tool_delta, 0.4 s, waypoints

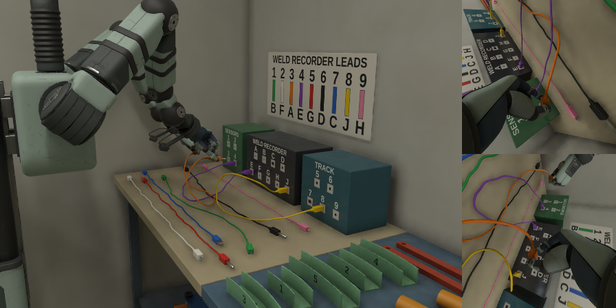R -45 317 1243, 64 76 -8, 11 1 99, 3, tips 12 28 104, 13 50 105, 6 37 55, -8 35 49. L -132 374 1561, 26 71 66, -79 -23 56, 3, tips 13 -28 104, 13 -50 106, 6 -37 54, -9 -36 48. Base. Camera 466, 0 24 97, 100 0 0

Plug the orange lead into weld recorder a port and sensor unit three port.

R486594509477500475497t501512496i502488496m500501498r500501499 L457496495512496520497t501492498i501507498m500500500r500500500 B500500500
